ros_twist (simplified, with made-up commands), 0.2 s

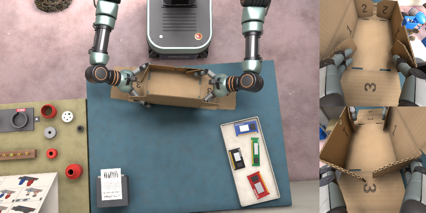R 607 -172 886, 6 80 -60, 100 -8 0, 126, tips 0 -91 136, 12 83 142, -12 75 145. L 616 23 903, -6 -76 -65, -100 8 0, 93, tips 0 55 146, 12 -54 147, -12 -56 147. Base. Camera 887 -125 2161, -15 0 -99, 0 100 0

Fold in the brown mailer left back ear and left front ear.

right_twist: {linear: {x: -0.001, y: -0.002, z: 0.000}, angular: {x: 0.00, y: 0.00, z: 0.00}}
right_gripper: {position: 0.126}
right_thumb: {thumb_x: 0.000, thumb_y: 0.000, thumb_z: 0.000}
right_index: {index_x: 0.000, index_y: 0.000, index_z: 0.000}
right_middle: {middle_x: 0.000, middle_y: 0.000, middle_z: 0.000}
left_twist: {linear: {x: 0.001, y: -0.038, z: -0.004}, angular: {x: 0.00, y: 0.00, z: 0.00}}
left_gripper: {position: 0.096}
left_thumb: {thumb_x: 0.000, thumb_y: 0.000, thumb_z: 0.000}
left_index: {index_x: 0.000, index_y: 0.000, index_z: 0.000}
left_middle: {middle_x: 0.000, middle_y: 0.000, middle_z: 0.000}
cmd_vel: {linear: {x: 0.000, y: 0.000}, angular: {z: 0.00}}
